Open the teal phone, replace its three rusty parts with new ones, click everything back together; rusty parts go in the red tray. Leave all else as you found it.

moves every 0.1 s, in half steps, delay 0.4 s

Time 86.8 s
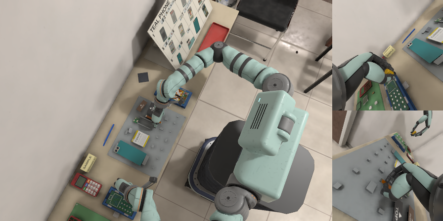C573 R488811327497600496452495412000t515530591i516546591m505537555e557769395 L457781255500600500590500456005t512470604i520452605m505452605e510726178

Rm500500502
Ri500501500m500500502
Rm500501502
hold
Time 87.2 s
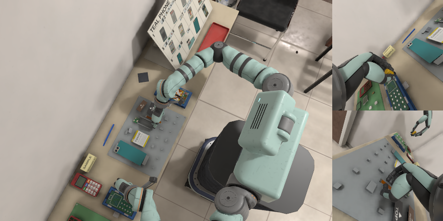C573 R488811327497600496452495412004t515527590i515552591m505536560e557769395 L457781255500600500590500456005t512470604i520452605m505452605e510726178

hold
R503492501
R503488501
R503484501 Lt504482493i497514494
R503482501
hold
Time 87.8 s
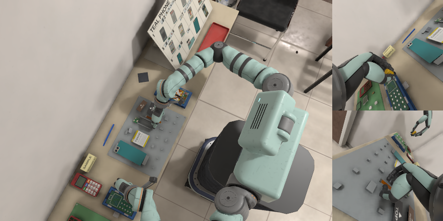C573 R488811327497600496452495412007t514525590i515554592m505536562e557769395 L457781255500600500590500456005t512470604i520452605m505452605e510726178

R503494501
hold
hold
R503484501500512500500t500497500i500503500
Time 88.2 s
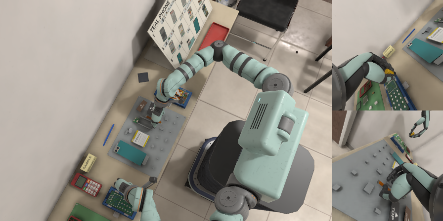C573 R488809327497600496452495412007t514525590i515554592m505537562e556768395 L457781255500600500590500456005t513470605i521452605m505452605e510726178

R504470500500524500500t499491501i499509500
R505464502498530501500t499487501i498514500
R508464507498534501500t498487502i498514501
R513470514500536500500t499490501
R518478520499538498500
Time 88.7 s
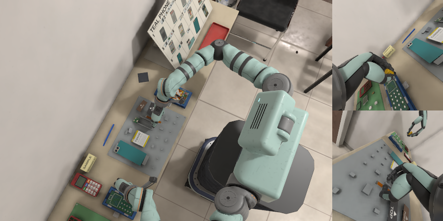C573 R488806328497600497446495416010t514524590i515555592m505537562e556767396 L457781255500600500590500456005t513470605i521452605m505452605e510726178

R520484524499538498500
R521490525500536500500
R525494528500536500500
R526496532500538500500
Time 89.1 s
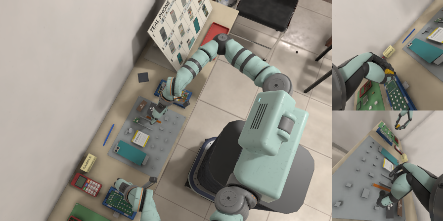C573 R490800330496600497426495433031t513509592i513570592m505537562e559761399 L457781255500600500590500456005t513470605i521452605m505452605e510726178

R527496534500538500500
R527496534500538500500
R527498534500538500500
R527498534499536498500
